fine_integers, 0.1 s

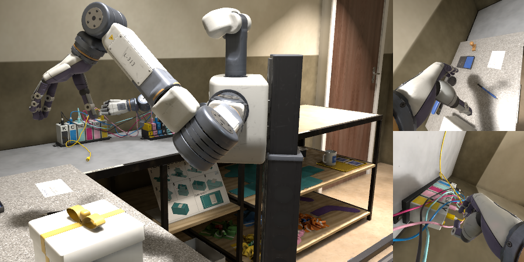R 721 -529 134, 88 -38 -27, 42 90 10, 10, tips 18 29 106, 18 65 108, 7 44 74, -10 40 65, -22 40 57. L 421 460 314, 0 0 -100, -100 0 0, 96, tips 15 12 123, 21 -106 124, 4 -106 125, -13 -107 122, -28 -104 102. Base. Camera 38 1239 458, 11 -97 -22, -99 -12 0
72092,-52889,13402,4624,17938,-2122,1005,1758,2935,10642,1777,6498,10798,661,4382,7368,-981,3971,6520,-2173,3999,5732,42121,46008,31433,22216,-22191,-12,9600,1510,1199,12309,2108,-10567,12423,400,-10621,12529,-1252,-10687,12155,-2814,-10439,10221,0,0,0

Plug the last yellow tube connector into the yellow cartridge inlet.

69647,-50819,13392,4965,18583,-2160,918,1756,2919,10594,1778,6379,10797,662,4391,7421,-1032,4041,6625,-2155,4005,5782,42055,46022,31472,22222,-22197,-1,9600,1510,1198,12309,2108,-10567,12423,400,-10621,12529,-1252,-10687,12155,-2814,-10439,10221,3,1,1
